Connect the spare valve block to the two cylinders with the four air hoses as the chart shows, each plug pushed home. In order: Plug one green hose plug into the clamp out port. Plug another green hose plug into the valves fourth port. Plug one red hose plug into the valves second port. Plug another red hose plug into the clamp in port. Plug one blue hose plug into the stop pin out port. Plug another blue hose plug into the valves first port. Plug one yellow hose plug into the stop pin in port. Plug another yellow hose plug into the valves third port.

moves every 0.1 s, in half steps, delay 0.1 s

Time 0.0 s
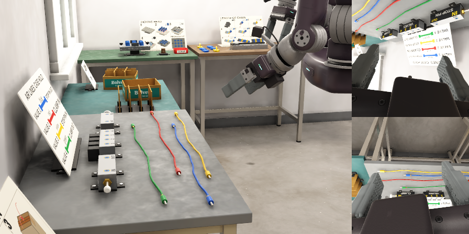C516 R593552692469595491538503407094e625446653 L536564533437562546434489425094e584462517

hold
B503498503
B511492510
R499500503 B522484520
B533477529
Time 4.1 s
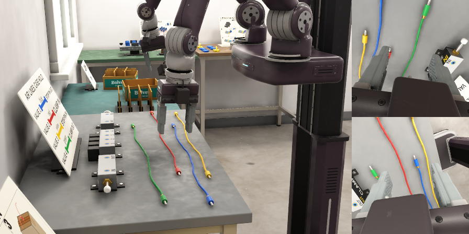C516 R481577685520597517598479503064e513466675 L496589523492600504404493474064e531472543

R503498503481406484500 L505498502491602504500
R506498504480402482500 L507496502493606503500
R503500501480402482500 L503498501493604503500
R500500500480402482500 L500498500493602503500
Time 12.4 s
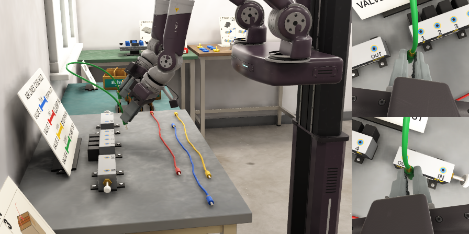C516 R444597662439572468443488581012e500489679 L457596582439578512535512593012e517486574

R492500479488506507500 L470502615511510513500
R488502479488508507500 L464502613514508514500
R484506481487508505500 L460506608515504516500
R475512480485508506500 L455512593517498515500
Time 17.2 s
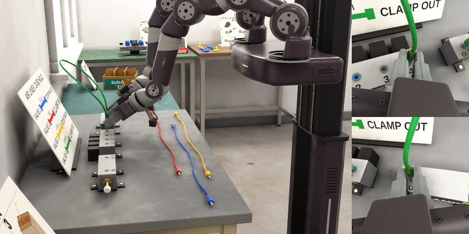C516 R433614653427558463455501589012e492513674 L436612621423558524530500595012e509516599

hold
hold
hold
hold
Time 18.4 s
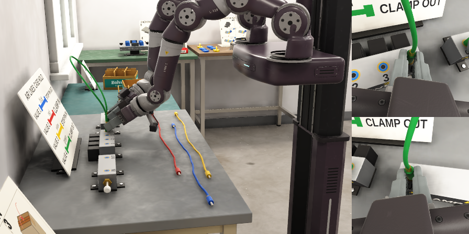C516 R433617653426556462455500589012e491518675 L436615621421556525530500595012e509520599

R507518502 L509520496
R506512500 L507512497
R504504499 L506504498
R504496499 L504498499
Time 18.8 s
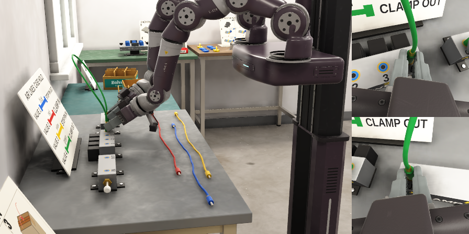C516 R433617653426556462455500589012e491517675 L436615621421557525530500595012e509520599

R504492499 L502494499
R504494499 L504496499
R504498499 L504500499
hold
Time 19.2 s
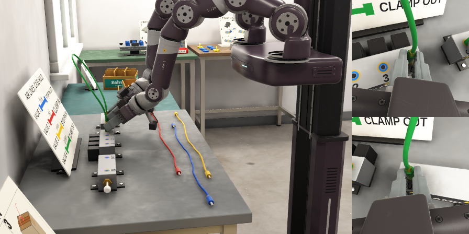C516 R433617653428559463455501589012e492515674 L436615621423559524530500595012e509518599

hold
hold
hold
hold
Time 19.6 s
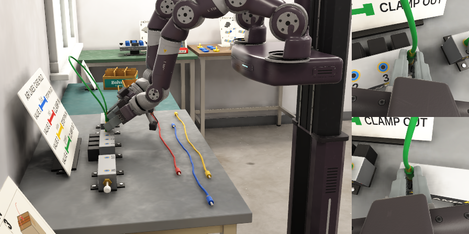C516 R433617653428558463455501589012e492516674 L436615621423558524530500595012e509519599

hold
hold
R504498499500500500514 L504500499500500500514
hold
hold
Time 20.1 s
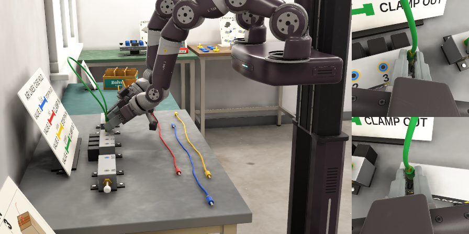C516 R433617653428558463455501589026e492516674 L436615621423558524530500595014e509519599

hold
R503496501 L504496499
R518486508502498499500 L518486491499500498500
R535472519505498496500 L535472484496502495500
R546464529513494489500 L549464477491506488500
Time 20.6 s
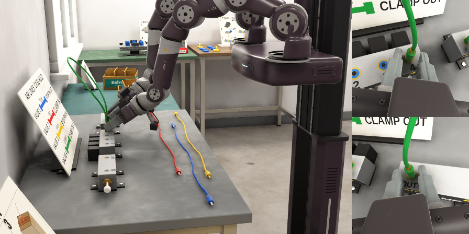C516 R434616654428559463455501589026e492514675 L438615621423559524530500595026e509517599

R549464539521486483500 L557464469486512480500
R547466544527482481500 L558468462481516473500
R545470549529482480500 L558472456478516472500
R542474552530482482500 L558476452479516474500
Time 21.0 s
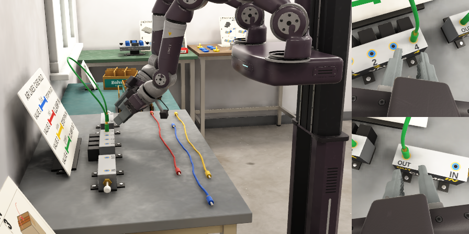C516 R444609662438570466447494585026e496500680 L449608615433571523537505593026e512503595

R541480555530482482503 L559480447477516475503
R538482558532482483500 L559482443477516475500
R536484559533482485503 L557484441475516475504
R533488558533482485500 L554488440475516475500
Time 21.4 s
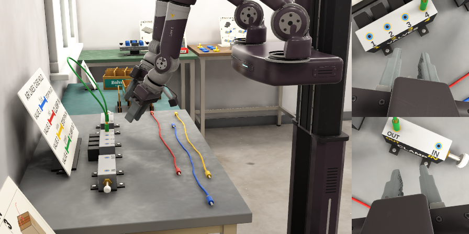C516 R452604673451583475435484574029e501489684 L461603604450585518549511586029e516490590

R531490557533482485500 L554490440475516475500
R527492558533482485500 L553492438473514476500
R526494556533482485504 L551494439473514476505
R527494558533482485500 L549496438473516476500
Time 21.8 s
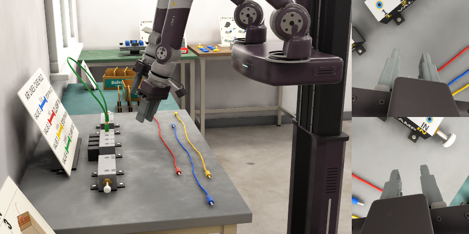C516 R458602685462592489424476560032e504484686 L472601592467594507561516578032e519483585

R524496557534484487500 L547498439474516478500
R522498556534484487500 L545500440472516479500
R523500553533484485505 L544502442472516479505
R523502553532482483500 L543506445473516476500
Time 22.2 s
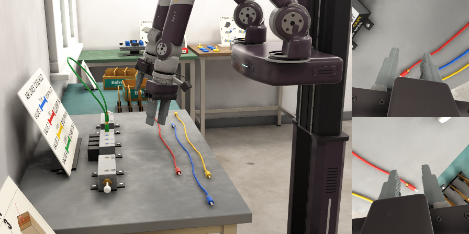C516 R463602697471596507414471543036e507483687 L481601580482598492572518567037e522482583

R522506551532482483500 L540510448473516476500
R519512548532482483500 L536514449474516478500
R518516547532482483500 L535516452474516478500
R519520542532482483500 L535520457474518478500
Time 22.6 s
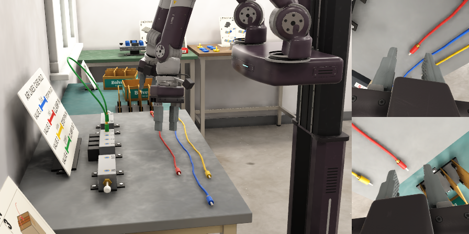C516 R467604708481595524407475525041e509487686 L490603569497597476582516554042e521484582

R517524538532480483503 L532526460474518478500
R512530532530480482500 L526532466477520479500
R510536526528478483500 L521536472477522479500
R507538519528476485500 L515540479477522479500
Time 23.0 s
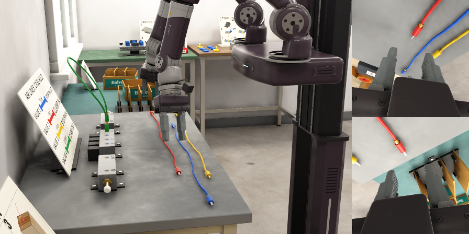C516 R470609717488590542402484506044e507495685 L496609561508591460591510540042e517492583

R505538513527476485500 L511542483478524483500
R505538507525478486500 L506540489480524486500
R503534501521478488500 L504534494482520488500
R502520499514486492500 L504520499489512494500
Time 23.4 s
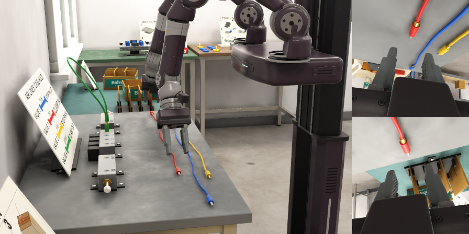C516 R471618720489582556401496487044e504506683 L498617557512582444597502524042e512504587

hold
hold
hold
R502512499501500502485 L502512499500502500488
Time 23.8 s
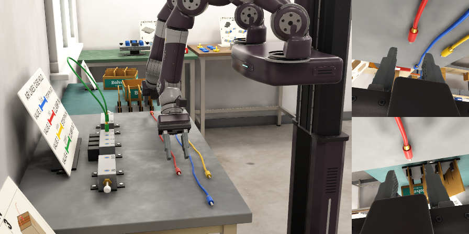C516 R471621720489579560402500481044e503510681 L498620557511579440598500518042e512508590

R500526500500502500500 L500526500
R500534500500502500500 L500534500
R500532500 L500534500
R504528499 L502528499
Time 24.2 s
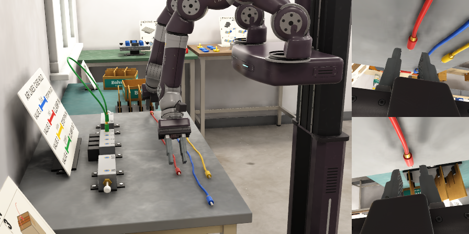C516 R471625720489579560402500482029e502515681 L498625557511579440598500517030e511513590

R504520499 L504522499
L502512499
hold
R501498497
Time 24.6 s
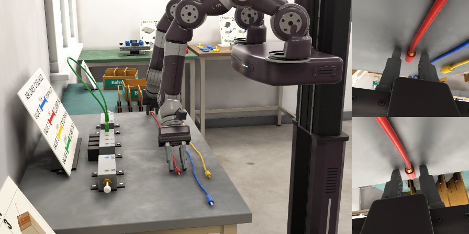C516 R471630720489579560402500482029e501520681 L498630557511579439598500518030e510518590

R501498497500502500471 L502498499500500500470
R502498499
R502498499500500500500
hold
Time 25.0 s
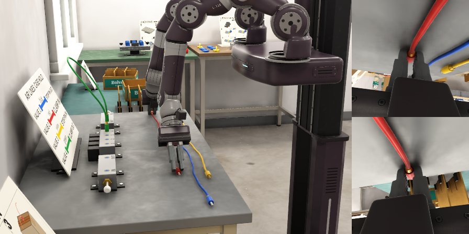C516 R471630720490579560401500483012e501520681 L498630557511579439598500518013e510518590

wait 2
R501476497495502504500 L501478502506496504500
R500454494488506509500 L496456506512492508500
R495442491481512512500 L492444507518486514500
R492446490477516513500 L488446507524482517500
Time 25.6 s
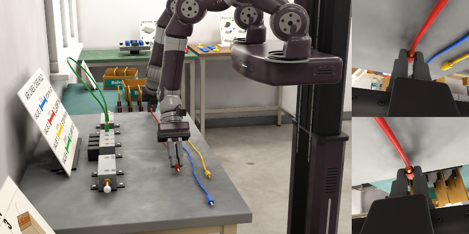C516 R470626719488581557401496485012e503514682 L497625558510582443598502520012e511512589

R487452490476516516500 L482452505524480518500
R486458491474516516500 L480458504524478518500
R484464491474516516500 L480464504524478518500
R484466493473518519500 L480468504525478520500
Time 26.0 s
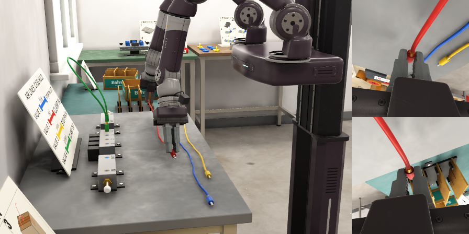C516 R468616717485588544401484497012e506502685 L493615560505591459593511535012e515498583

R486470492473518519500 L482470503523478521500
R484472491473518519500 L480470504523478521500
R484474491474518516500 L480474504523478521500
R483474489472516517500 L478476504523478521500
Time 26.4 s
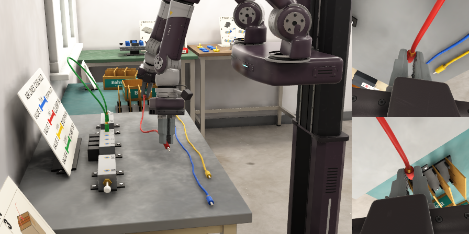C516 R464610716477593529405472515012e509495689 L489609561496597475584517552012e518489576

R483476489473516519500 L479476506523480521500
R483476489471518520500 L477476507523480521500
R485478489470518518500 L479478506521480522500
R485480489470518518500 L479480506521480522500
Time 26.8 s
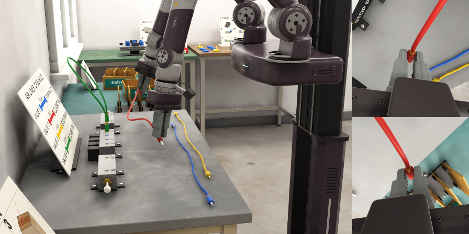C516 R460605714467593514413464533012e510490693 L483604562483598489572519567012e521484571

R484482487472518517500 L478482509521480522500
R484482487472518517500 L478484511521482520500
R483484485470518518500 L477486513521482520500
R482486481470518518500 L476488516521484520500
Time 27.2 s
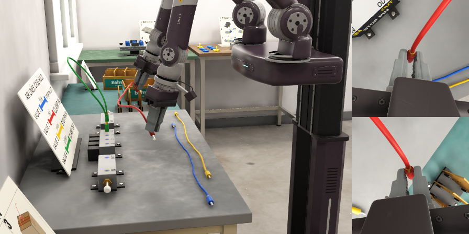C516 R456601711457590501423463552012e509487698 L478600564469595500558519579012e520480568

R480486476470516516500 L471488524519484521500
R479488469470516516500 L467488532519486521500
R478490461467514515500 L463490542519490522500
R475490452467512515500 L456492553519492522500
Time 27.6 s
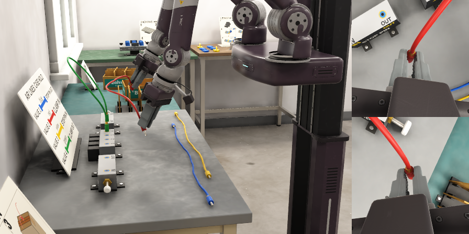C516 R451599706446583488435468569012e509488701 L471598569455589508546515588012e520481568

R472494438466510513500 L450494569519496522500
R468496429466510513500 L444496582520498524500
R463500422466510511500 L435500587520498524500
R459504423468508510500 L432504584518496523500
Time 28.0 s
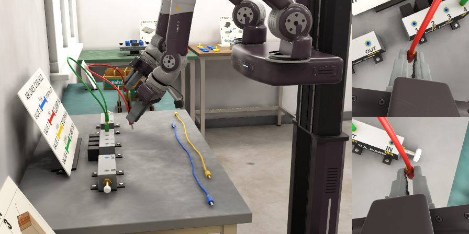C516 R445598694437573474445481581012e506491699 L460597583440578518539509591013e516486574

R453512435471508509500 L431512570518494523500
R449520447476510509500 L434522551516490519500
R458532463481510507500 L448532531512490515500
R470540477489508504500 L465540516507492508500
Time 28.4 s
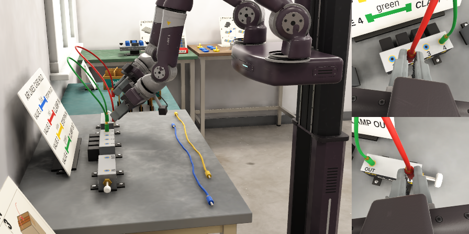C516 R434600681430562465452496587012e500500694 L445600597428566523533503594013e511497582

R484540487494504500500 L482540505
R495534493 L494534500503498501500
R500520496 L500520500
hold
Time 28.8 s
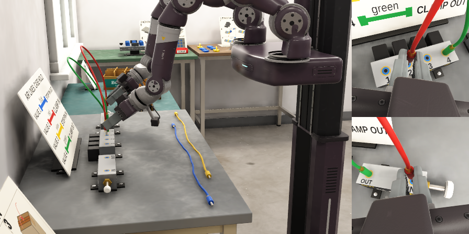C516 R429609678429560463455501589012e496510692 L439608599425562523530501595013e507507584

hold
R504498499
hold
hold
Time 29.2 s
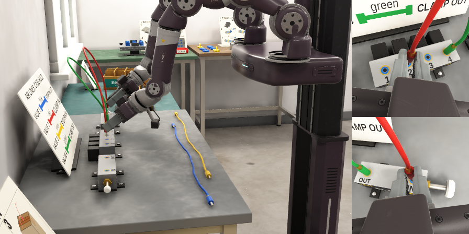C516 R429610678428560463455500589012e496511692 L439609600425562523530501595013e507508584

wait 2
R502502499 L506502498
R503506497 L507506497501498502500
R503506497 L506508498
R501504497 L504506499501500502500
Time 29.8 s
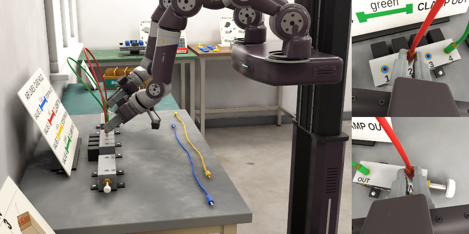C516 R429611678429560463455500589012e496512692 L440610599425562522529501596013e507509584

R502506499 L502506499
R502508499 L502508499
R502510499 L502508499
R502508499 L504510499
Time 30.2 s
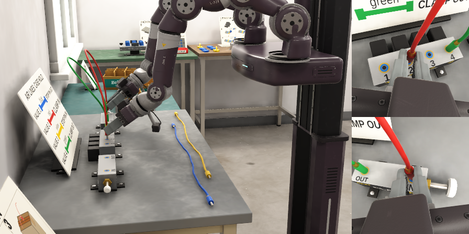C516 R429613678429560463455500589012e495514692 L440612599424561523529501596013e507511585

R502506499
hold
L504504499501500497500
hold
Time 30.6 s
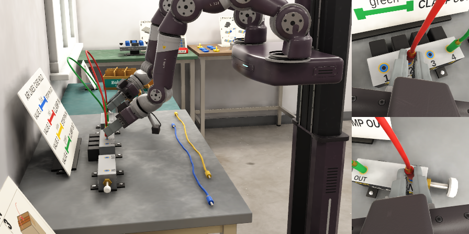C516 R429614678428559463455500589012e495515692 L440613599424560523529501596013e506513585

hold
R502510499 L506512498
R504518499 L506520498
R504526499 L506526498
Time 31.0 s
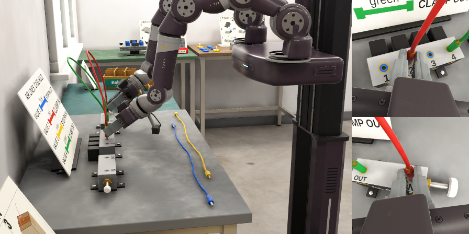C516 R429614678428559463455500589012e495515693 L440613599424560523529500596013e506513584

R504526500 L507526497
R504528500 L507528497
R504528500 L507530497
L510530498
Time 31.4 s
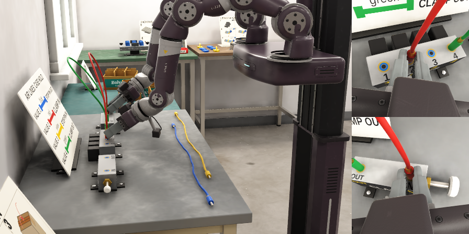C516 R429617678427557463455500589012e495519693 L440614599422558524529500596013e506516584

R506518500 L510526498
R504512500 L508518499
R504504499 L506510498
R504498499 L504504499
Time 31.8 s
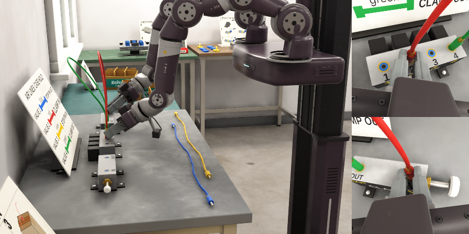C516 R429617678427557463454500589012e495519693 L440615599422558524529500596013e506516584

R502494499 L504500499
L504502500
R504498499 L504504500
L506506500
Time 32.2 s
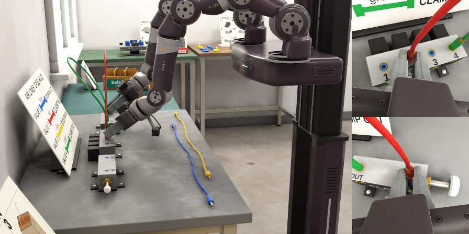C516 R429617678429560463455501589012e495517692 L440615599424561523529500596013e506514584

hold
hold
hold
hold
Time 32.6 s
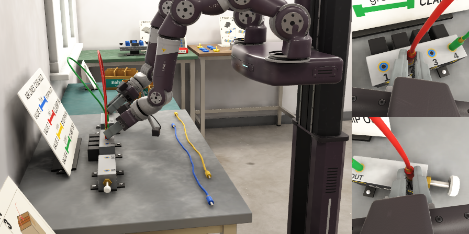C516 R429617678428560464455500589012e495517692 L440615599424560523529500596013e506514584

hold
hold
hold
hold
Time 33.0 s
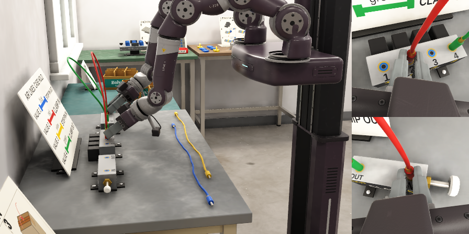C516 R429617678428560464455500589012e495517692 L440615599424560523529500596013e506514584

hold
R504498499500500500514 L504494499
L504482499
L504472499
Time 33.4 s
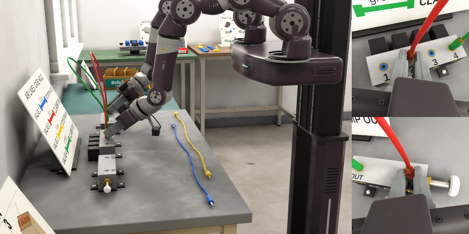C516 R429617678428560464455500589026e495517692 L440614599424561523529500596013e506514584

L506470500
L506480500
L502492499
hold
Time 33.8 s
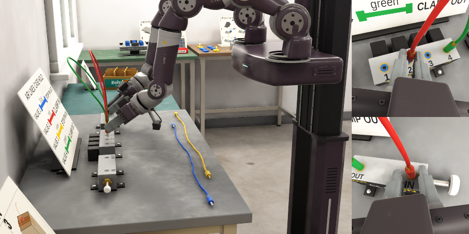C516 R430616678428559464455500589026e495517692 L440610599424561523529500596013e507509584

hold
hold
L501502497
L499504498
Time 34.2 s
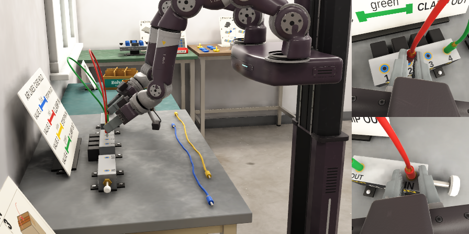C516 R429617678428560464455500589026e495517692 L440610599424561523529500596013e507509584

L499504498
L501504497
L501506497
L502508499
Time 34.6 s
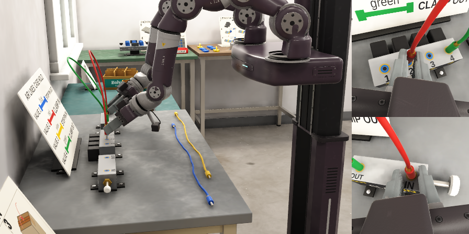C516 R429617678428560464455500589026e495517692 L440611599424561523529500596013e507511584

L502510499
L504510499
hold
hold
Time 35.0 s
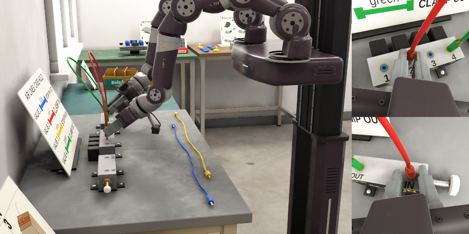C516 R430616678428559464455500589026e495517692 L440613599424561523529500596013e506513584

hold
L501512497
L503520497
L504526499
L507530497
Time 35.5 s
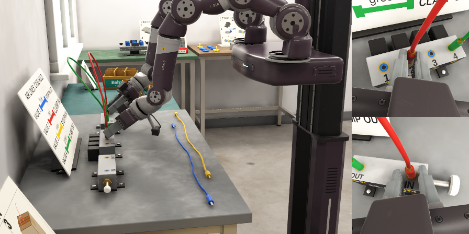C516 R430617678428559464455500589026e495517692 L439614599424561523529500596013e506514584

L507532497
L507528497
L509524496
L509522496
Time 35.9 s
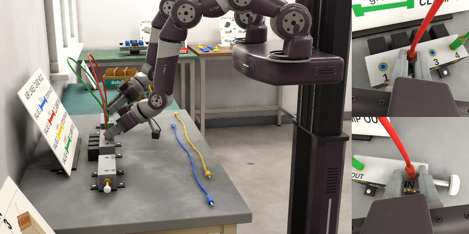C516 R430616678428559463455500589026e495518692 L439616599422558524529500596013e506517584

L507514495
L505504496
L505498496
L503494497
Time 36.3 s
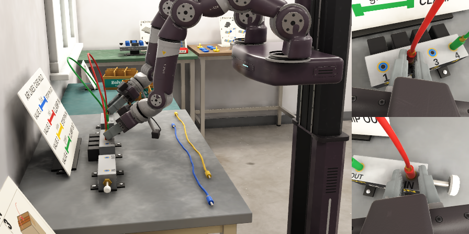C516 R429617678428560464455500589026e495518692 L439616599423560524529500596013e506516584

L503496497
R504496499 L504498499
hold
hold
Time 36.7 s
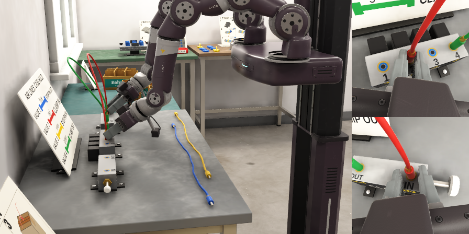C516 R429617678428560464455500589026e495517692 L439616599424561523529500596013e506515584

hold
hold
hold
hold
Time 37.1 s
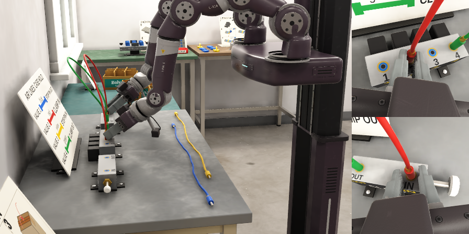C516 R429617678428560464455500589026e495517692 L439616599424561523529500596013e506515584

hold
hold
hold
hold
